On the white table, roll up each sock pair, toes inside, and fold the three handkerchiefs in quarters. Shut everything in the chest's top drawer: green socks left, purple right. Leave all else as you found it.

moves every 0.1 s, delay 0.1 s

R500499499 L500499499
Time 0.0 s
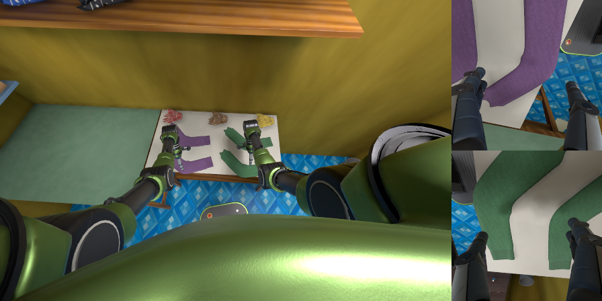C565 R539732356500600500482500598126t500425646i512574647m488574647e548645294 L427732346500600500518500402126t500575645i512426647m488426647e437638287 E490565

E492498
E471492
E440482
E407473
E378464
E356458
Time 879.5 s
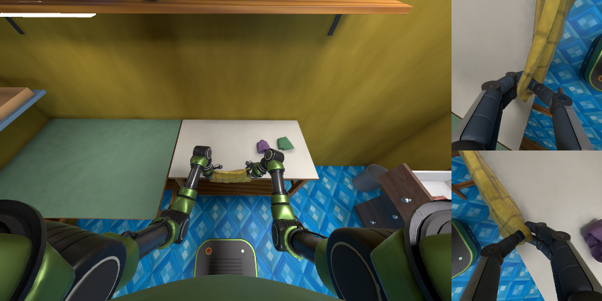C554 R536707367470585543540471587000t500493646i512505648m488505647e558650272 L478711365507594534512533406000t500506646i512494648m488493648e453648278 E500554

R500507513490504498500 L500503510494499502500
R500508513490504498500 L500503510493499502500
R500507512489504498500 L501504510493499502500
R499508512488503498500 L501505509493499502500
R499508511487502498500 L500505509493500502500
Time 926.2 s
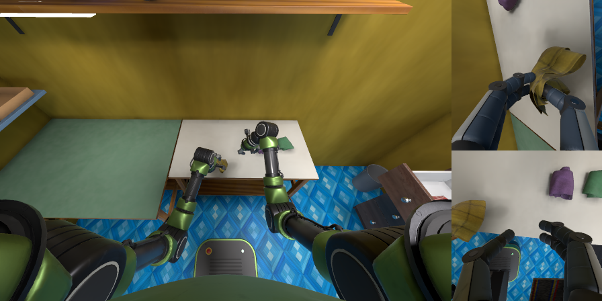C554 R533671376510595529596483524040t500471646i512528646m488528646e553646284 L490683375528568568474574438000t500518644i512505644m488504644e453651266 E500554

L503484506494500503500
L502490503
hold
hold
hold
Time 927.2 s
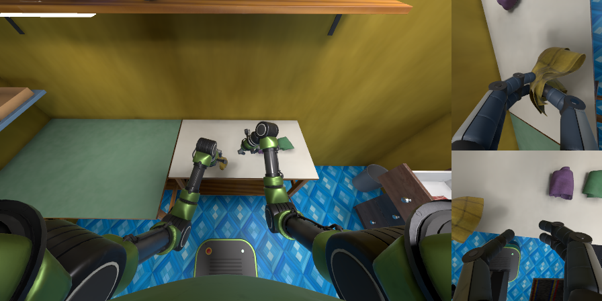C554 R533671376510595529596483524040t500471646i512528646m488528646e553646284 L490680376527571565472570435000t500518644i512505644m488504644e455650272 E500554

hold
L499499499
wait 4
R500498499 L500498499
R500493499e500493501 L500493499e500493501
R500485499e500486501 L500486499e500486501
R500477499e500478501 L500477499e500478501
R500470499e500473502 L500470499e500474502
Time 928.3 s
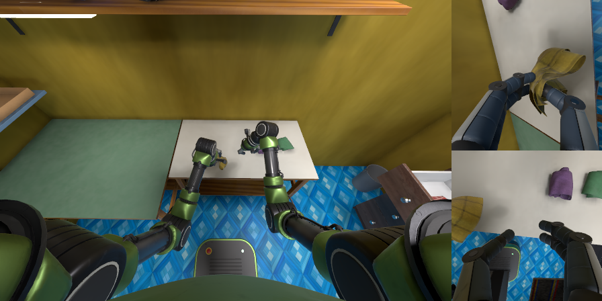C554 R533671376510595529596483524040t500471646i512528646m488528646e553645284 L490680376527571565472570435000t500518644i512505644m488504644e454649272 E500554

R500466499e500471503 L500466498e500472502
R500467499e500471503 L500467499e500471502
R499470499e500471502 L500470499e500472501
R499472499e500472501 L500472499e500472501
R499472499e500472501 L500472499e500472501
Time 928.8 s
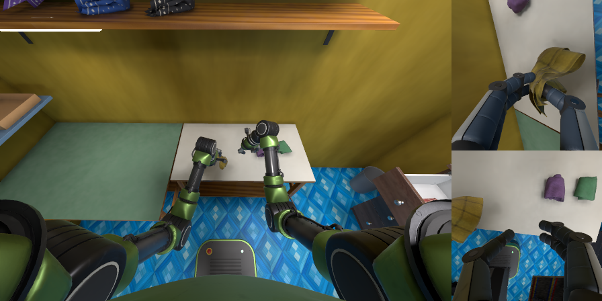C554 R533669376510595529596483524040t500471646i512528646m488528646e553646284 L490678376527571565472570435000t500518644i512505644m488504644e455650272 E500554

R500472498e500472501 L500472499e500472501
R500471498e500472501 L500471499e500472501
R500472498e500472501 L500472499e500472501
R500472499e500472501 L499472499e500472501
R500472499e500472501 L499472499e500472501
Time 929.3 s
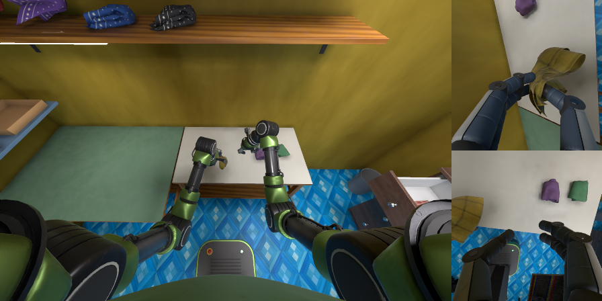C554 R533669376510595529596483524040t500471646i512528646m488528646e553646284 L490678376527571565472570435000t500518644i512505644m488504644e455650272 E500554

R500474499e500472501 L499474499e500472500
R500478499e500472499 L500478499e500472499
R500485499e500480499 L500485499e500480499
hold
L500497498
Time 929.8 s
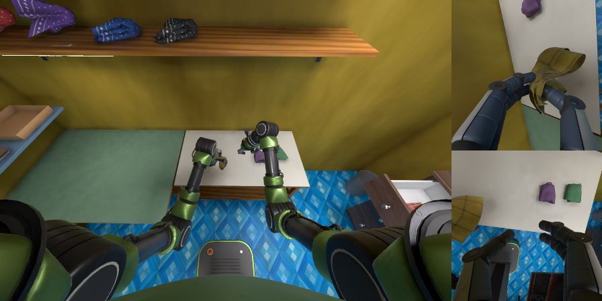C554 R533671376510595529596483524040t500471646i512528646m488528646e553646284 L490680376527571565472570435000t500518644i512505644m488504644e454649272 E500554

hold
hold
hold
B501500499
B503498493
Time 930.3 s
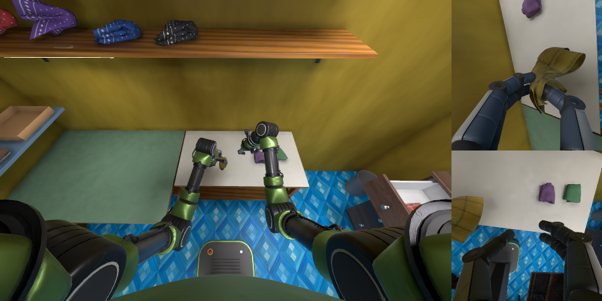C554 R533671376510595529596483524040t500471646i512528646m488528646e553646284 L490680376527571565472570435000t500518644i512505644m488504644e454650271 E500554

B506496484
B509493475
B513491466
B516488457
B519486448
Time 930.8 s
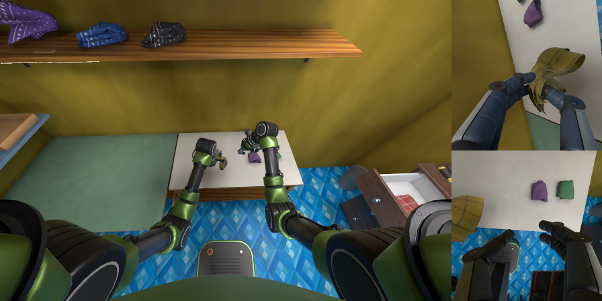C554 R534671377510595529596483524040t500471646i512528646m488528646e555646285 L490680377527571565472571435000t500518644i512505644m488504644e457650274 E500554

B522484441
B524482435
B526481429
B527479424
B529478421
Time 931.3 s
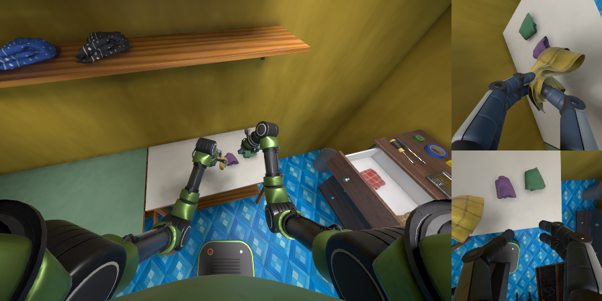C554 R534671376510595529596483524040t500471646i512528646m488528646e556646284 L490680376527571565472570435000t500518644i512505644m488504644e457650274 E500554

B530477418
B530477416
B530476416
B530476417
B530477418
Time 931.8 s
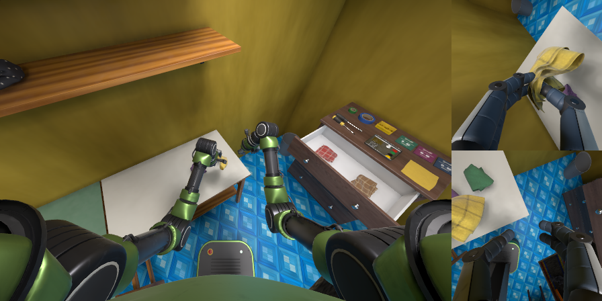C554 R534671376510595529596483524040t500471646i512528646m488528646e556646283 L490680376527571565472570435000t500518644i512505644m488504644e457650274 E500554

B529478420
R500499498 B528479425
B526481430
B523483436
B521484442
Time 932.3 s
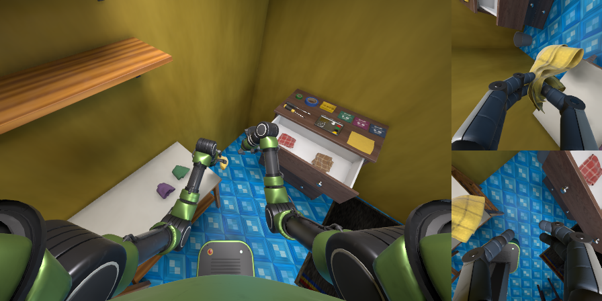C554 R533671376510595529596483524040t500471646i512528646m488528646e553646283 L490680376527571565472570435000t500518644i512505644m488504644e454650270 E500554

B518486449
B516489457
B512492466
B509494476
B506496486
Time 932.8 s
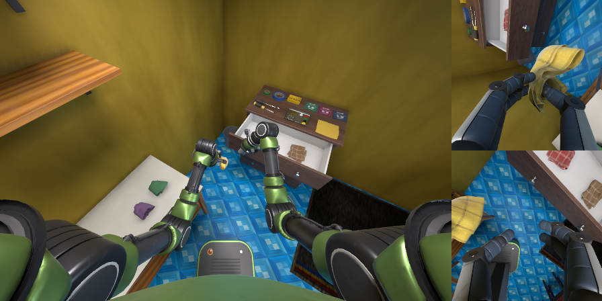C554 R533671376509595529596483524040t500471646i512528646m488528646e553646283 L490680376527571565472570435000t500518644i512505644m488504644e454650271 E500554

B503498494
B504499495
B510499491
B519498485
B526497479
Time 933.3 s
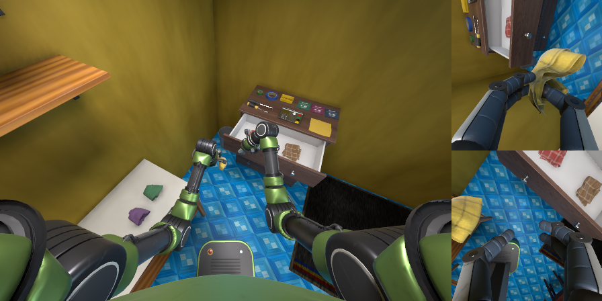C553 R534670377510595530596483524040t500471646i512528646m488528646e554646286 L490679377527571565472571435000t500518644i512505644m488504644e455650274 E500554

B533496473
B539496468
B544495464
B547494460
B551493457
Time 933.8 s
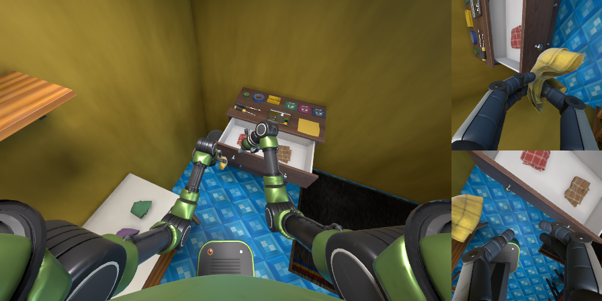C554 R534671376510595529596483524040t500471646i512528646m488528646e554646286 L490680377527571565472570435000t500518644i512505644m488504644e456650275 E500554

B554493454
B556492453
B556492453
B556492453
B554493454
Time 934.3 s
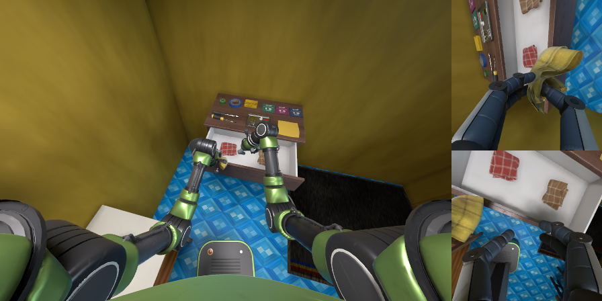C554 R534671376510595529596483524040t500471646i512528646m488528646e554646286 L490680376527571565472570435000t500518644i512505644m488504644e456650275 E500554

B552493456
B548494459
B544494462
B539495466
B534496471
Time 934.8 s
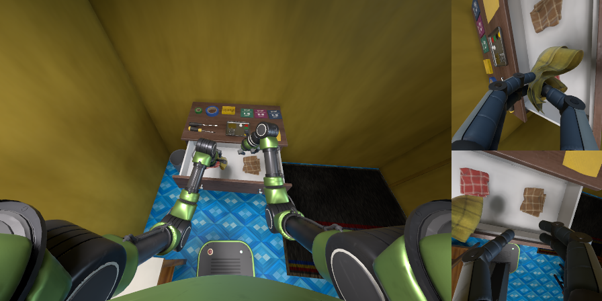C554 R534671375510595529596483524040t500471646i512528646m488528646e554646284 L490680376527571565472570435000t500518644i512505644m488504644e455650273 E500554

B528497477
B521498483
B513499489
hold
hold
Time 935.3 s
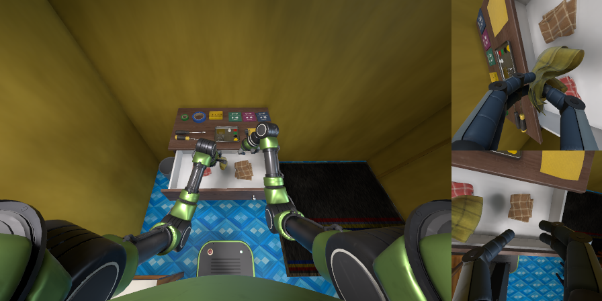C554 R533671375510595529596483524040t500471646i512528646m488528646e553646282 L490680375527571565472570434000t500518644i512505644m488504644e454650269 E500554

hold
hold
hold
hold
hold
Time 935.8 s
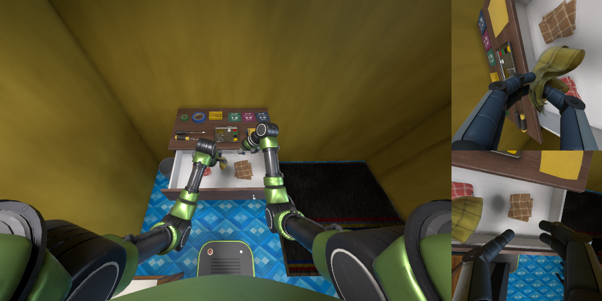C554 R533671376510595529596483524040t500471646i512528646m488528646e553646284 L490680376527571565472570435000t500518644i512505644m488504644e455650272 E500554

hold
hold
hold
hold
hold
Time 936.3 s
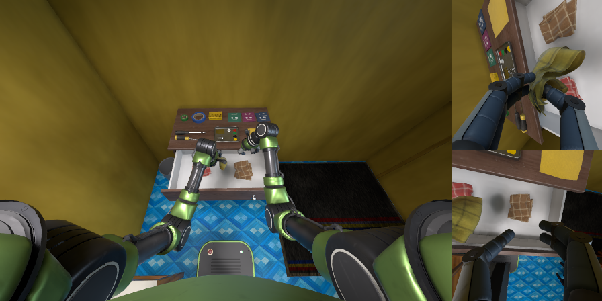C554 R533671376510595529596483524040t500471646i512528646m488528646e553646284 L490680376527571565472570435000t500518644i512505644m488504644e454650271 E500554

hold
hold
hold
hold
R500501498 L500501498
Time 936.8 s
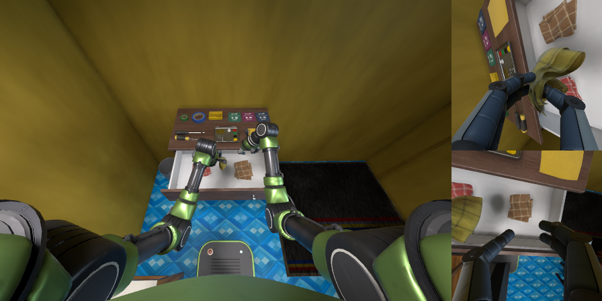C554 R533671376510595529596483524040t500471646i512528646m488528646e553646284 L490680376527571565472570435000t500518644i512505644m488504644e454650271 E500554

R500506498e500507501 L500506498e500507501
R500515498e500515501 L500515498e500515501
R500524499e500523501 L500524499e500523501
R500531499e500527500 L500531499e500527500
R499532499e500528500 L500532499e500528500
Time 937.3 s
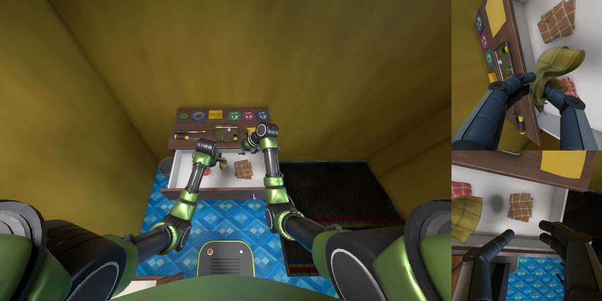C554 R534672376510595529596483524040t500471646i512528646m488528646e553647284 L490680376527571565472570435000t500518644i512505644m488504644e454651271 E500554

R499530499e500528500 L499530499e500528501
R499527499e500528501 L499527499e500528501
R500528499e500528501 L499528499e500528501
R500527499e500528501 L500527499e500528502
R500527499e500528501 L500527499e500528502
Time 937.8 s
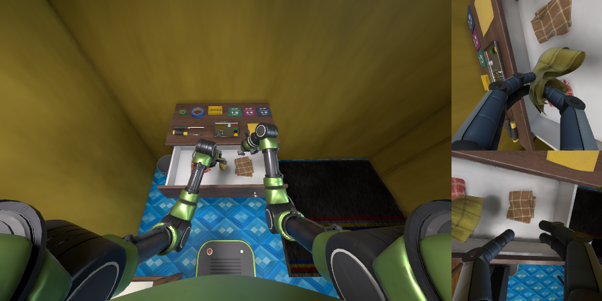C554 R533673376510595529596483524040t500471646i512528646m488528646e553647283 L490682376527571565472570435000t500518644i512505644m488504644e454651271 E500554

R500527499e500528501 L500527499e500528502
R500527499e500528501 L500527499e500528501
R500525499e500527502 L500525499e500528502
R500520499e500526503 L500520499e501527503
R500512499e500518503 L500512499e501519503
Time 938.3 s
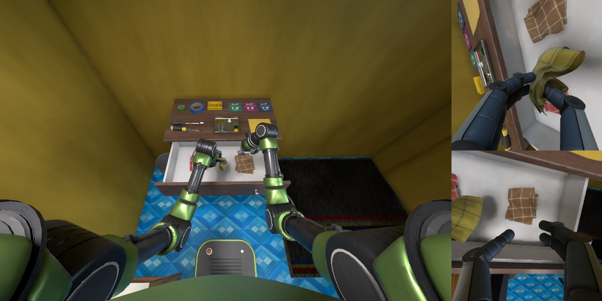C554 R533672376510595529596483524040t500471646i512528646m488528646e553646283 L490681376527571565472570435000t500518644i512505644m488504644e454650271 E500554

hold
hold
hold
hold
R501501499 L501500499499498499500
R503501499 L502500500498495497500
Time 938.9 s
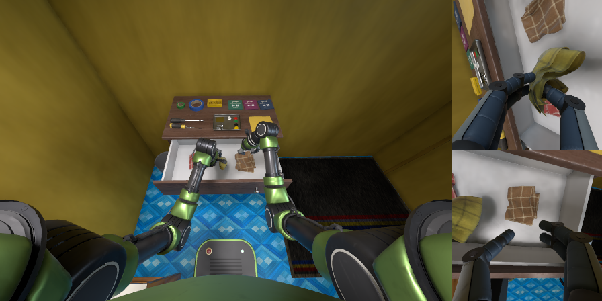C554 R533671376510595529596483524040t500471646i512528646m488528646e553646284 L490680376527571565472570435000t500518644i512505644m488504644e454650272 E500554

R506501500 L503499501496492495500
R508501500 L504499501494488493500
R509502500 L505498502493486492500
R510502500 L506498502492484491500
R511502500 L506498503492484491500
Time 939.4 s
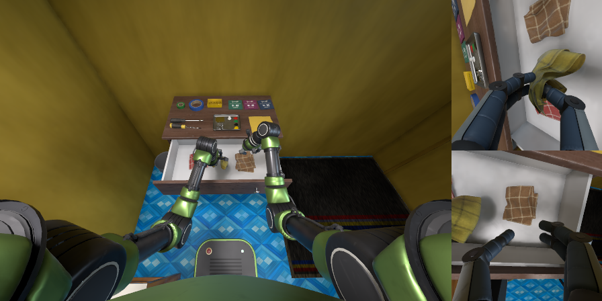C554 R536671376510595529596483524040t500471646i512528646m488528646e554646284 L491679377524573564487567427000t500518644i512505644m488504644e455649275 E500554

R511502501 L506499502492484490500
R510502501 L506498503492484490500
R509502501 L506499502492484490500
R509502500 L506499502492483490500
R509502500 L505499502492483491500
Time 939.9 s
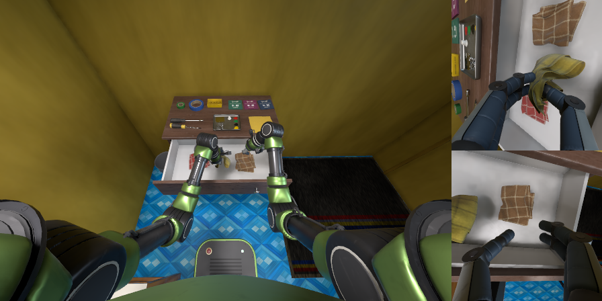C554 R540673377510595529596483524040t500471646i512528646m488528646e555646284 L494679378520577560513559420000t500518644i512505644m488504644e456647279 E500554

R509502500 L505499503492483491500
R508502500 L505499503492483493500
R508502500 L505499503492482494500
R507502501 L505499503492482495500
R507502501 L505500503492481496500
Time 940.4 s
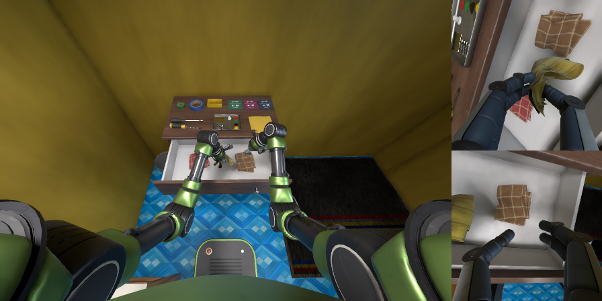C554 R544674378510595529596483524040t500471646i512528646m488528646e556646284 L496679380514582555539547421000t500518644i512505644m488504644e457645282 E500554

R507502500 L505500502492481496500
R506502500 L505501502492481496500
R506502500 L505500503492482496500
R506502500 L505501503492482496500
R506502500 L504501503492482497500
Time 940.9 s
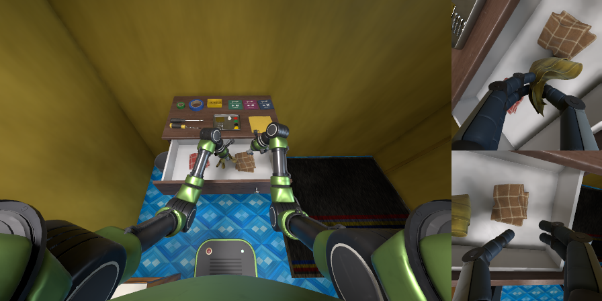C554 R546675378510595529596483524040t500471646i512528646m488528646e557646284 L498680381505588548561536429000t500518644i512505644m488504644e459643286 E500554

R506502500 L504501503492481497500
R506502500 L504502503492481497500
R506502500 L504502503492481496500
R505503500 L504501503492481496500
R505503500 L503501503492481496500
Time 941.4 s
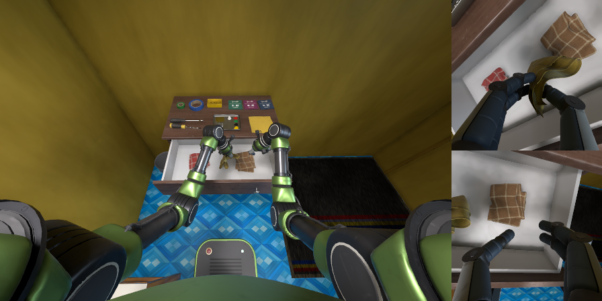C554 R549676379510595529596483524040t500471646i512528646m488528646e558646284 L499681382498592538579525444000t500518644i512505644m488504644e461641290 E500554

R505503500 L502501503492481496500
R505502500 L503502503492481496500
R505502500 L503502502492481496500
R505502500500499500500 L502502502492482496500
R505502500 L502501502493482494500
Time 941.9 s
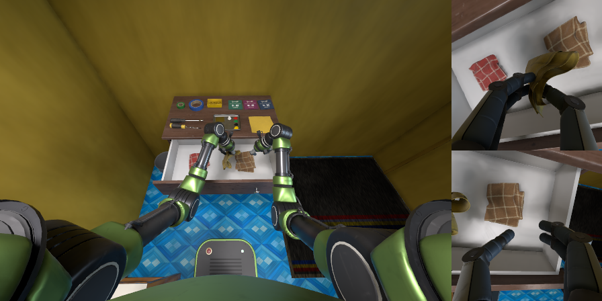C554 R551677379510595529596483524040t500471646i512528646m488528646e558646284 L501682384494596526592515465000t500518644i512505644m488504644e462639294 E500554

R505502500500498500500 L501501501492483493500
R504502500500497500500 L501502501493483492500
R504502500 L501502501492483492500
R504503500500497500500 L501502502492482492500
R504503500500497499500 L501501502492482492500
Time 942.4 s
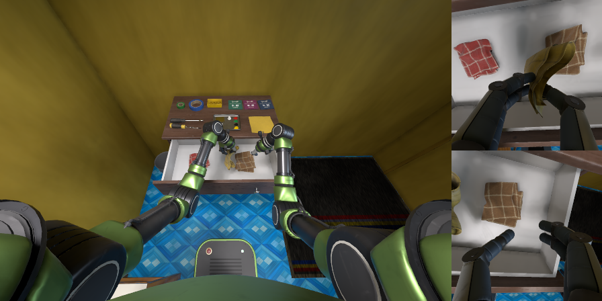C554 R553679380509595529595483527040t500471646i512528646m488528646e559645285 L502683384499599513599502489000t500518644i512505644m488504644e461638296 E500554

R504502500500497499500 L501501502493482492500
R504502500500497500500 L501502501493483492500
R504502500501497500500 L501502501493483492500
R504502500501497500500 L500502500493483492500
R504502500 L500502500493484492500
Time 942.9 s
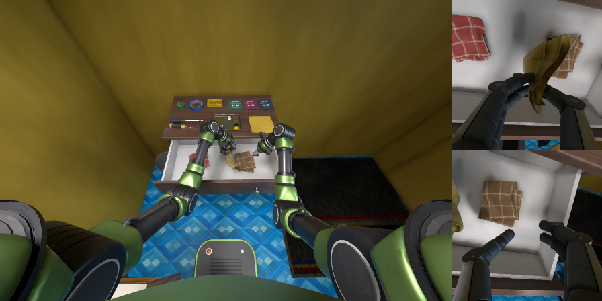C554 R555680380508595530594483531040t500471646i512528646m488528646e560645285 L502684385507600504599492512000t500518644i512505644m488504644e459638297 E500554

R503502500500498500500 L500502500494486494500
R502501500500498500500 L500501500495490495500
L500500500497494497500
hold
hold
